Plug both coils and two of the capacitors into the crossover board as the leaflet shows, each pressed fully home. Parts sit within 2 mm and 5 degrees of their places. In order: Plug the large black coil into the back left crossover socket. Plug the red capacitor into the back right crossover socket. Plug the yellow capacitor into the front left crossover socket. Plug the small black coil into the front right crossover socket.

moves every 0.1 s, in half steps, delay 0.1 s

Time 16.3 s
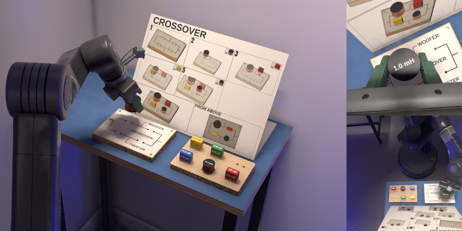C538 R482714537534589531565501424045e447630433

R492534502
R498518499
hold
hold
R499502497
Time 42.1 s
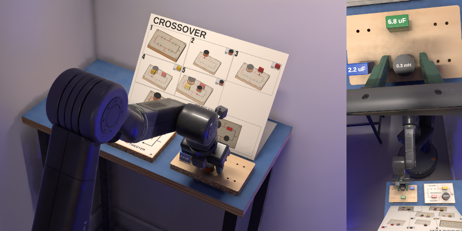C538 R534727492521590538587500452048e471621412

R499498497500500500460
R498498499500500500490
R498498499500500500490
R499498497500500500490
R499498497
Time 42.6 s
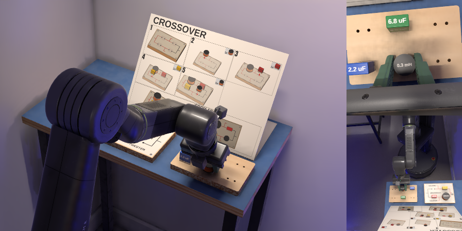C538 R534727492522590538588499452031e470621412

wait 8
R497480498
R497460498
R493442500
R487434505
R474438514
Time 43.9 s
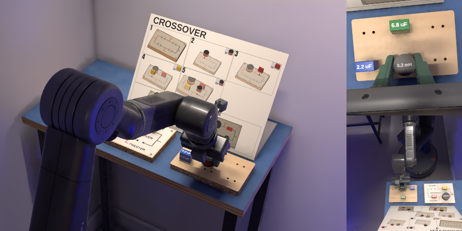C538 R533720492522590538587500452031e468619409

R456456521
R436474534
R422490543
R414496548
R411498548502500501500
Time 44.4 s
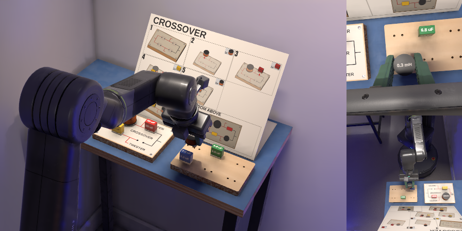C538 R520710499522590538587499451031e461617407

R411498548
R414500548
R420506542
R432516536
R450530527
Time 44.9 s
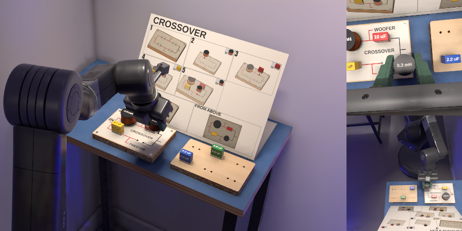C538 R497710513522590538587500451031e454618412

R467542516
R483542508
R492532502
R498516499
hold
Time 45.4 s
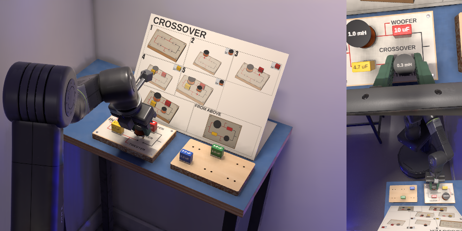C538 R488720517522590538587500451031e451621419

hold
R499498497
R499500497
R499506497498500499500
R501512498499500497500
R501512498
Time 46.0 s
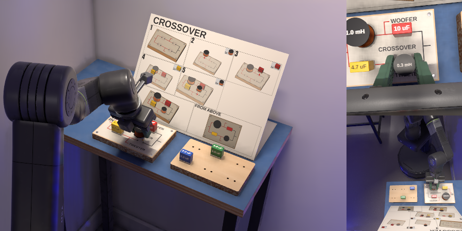C538 R488721517522590538587499451031e451621419

R501512498
R499512497
R499514497
R499514497
R499512497
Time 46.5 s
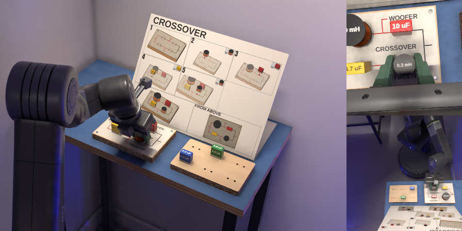C538 R488725517523590538587499451031e452622421

R499508497
R499508497
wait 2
R499502497
R499498497
R499496497
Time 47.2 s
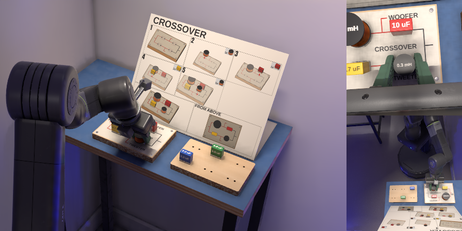C538 R488726517523589538587498451031e452623422

hold
R499496497499500502500
hold
hold
R499496497500500500517
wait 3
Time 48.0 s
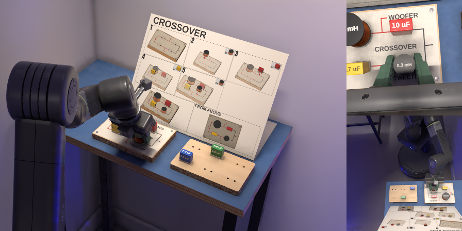C538 R488726517523590538587499451031e452623422

hold
hold
R499498497
R496484492
R491466484
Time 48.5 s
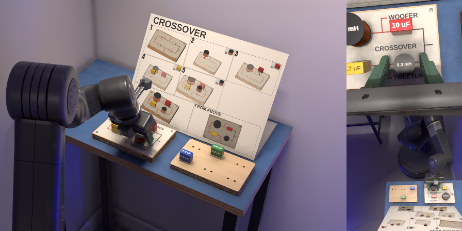C538 R488725517523590538587499451048e452623421

R486444474
R483430469
R483428469
R483436472
R489450478
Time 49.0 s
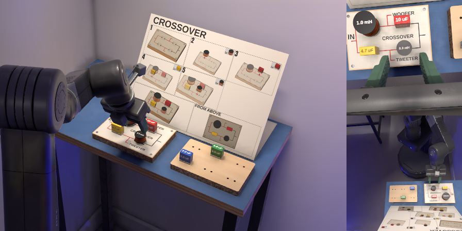C538 R484710510523590538587499451048e449617409

R491466484
R496482492
hold
hold
hold
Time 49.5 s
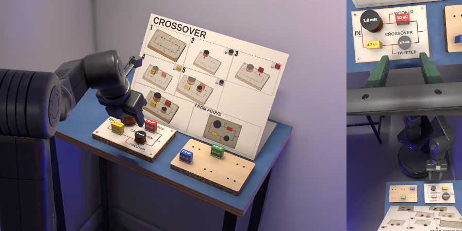C538 R483703508523590538587499451048e448614403

hold
hold
R501500498
hold
hold
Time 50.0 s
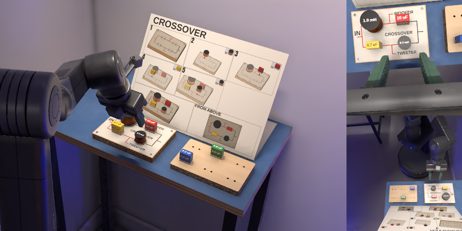C538 R483704508523590538587499451048e448614403

hold
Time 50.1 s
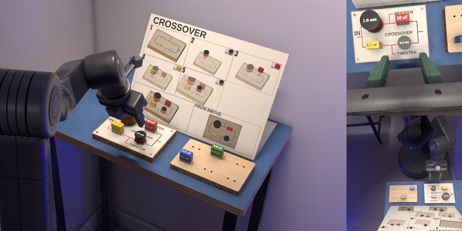C538 R483704508523590538587499451048e448614403

hold
R501498498
done
